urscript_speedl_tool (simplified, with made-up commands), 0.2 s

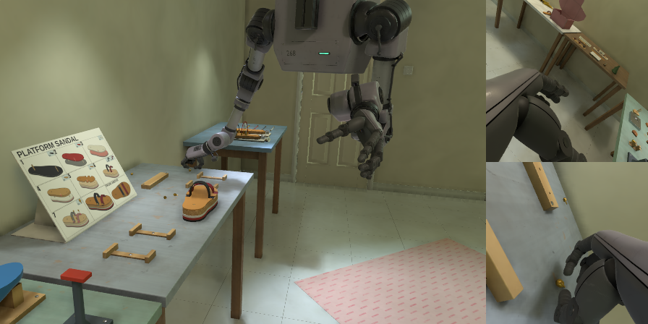R -239 510 1758, -21 87 45, -98 -19 -9, 10, tips 16 29 109, 22 64 109, 5 43 74, -11 40 66, -27 38 60. L 214 174 766, -78 45 -43, -56 -20 81, 96, tips 15 12 123, 26 -105 124, 5 -106 125, -16 -106 122, -40 -102 103. Base. Camera 526, 1 26 97, 100 -3 0

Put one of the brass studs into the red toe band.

right: speedl(in_tool([0.000, 0.000, 0.003, 0.00, 0.00, 0.00]), a=5)
right: rq_move(230)
right: set_thumb([0.000, 0.000, 0.000])
right: set_index([0.000, 0.000, 0.000])
right: set_middle([0.000, 0.000, 0.000])
right: set_ring([0.000, 0.000, 0.000])
right: set_little([0.000, 0.000, 0.000])
left: speedl(in_tool([0.000, 0.000, 0.000, 0.00, 0.00, 0.00]), a=5)
left: rq_move(0)
left: set_thumb([0.000, 0.000, 0.000])
left: set_index([0.000, 0.000, 0.000])
left: set_middle([0.000, 0.000, 0.000])
left: set_ring([0.000, 0.000, 0.000])
left: set_little([0.000, 0.000, 0.000])
set_base([0.000, 0.000, 0.00])
